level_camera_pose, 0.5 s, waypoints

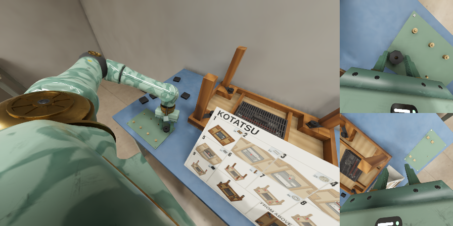R 581 189 -79, 18 98 10, 22 6 -97, 45. L -20 520 329, -7 97 -24, -95 0 30, 45. Base. Head 48 50. Camera 545, 0 77 64, 100 0 0
R645547230518598510522506403045 L495630332493597476405500530045 B500500500 E500500

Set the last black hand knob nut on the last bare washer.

R645547230518598511522507403045 L495628332493597475405501531000 E498500
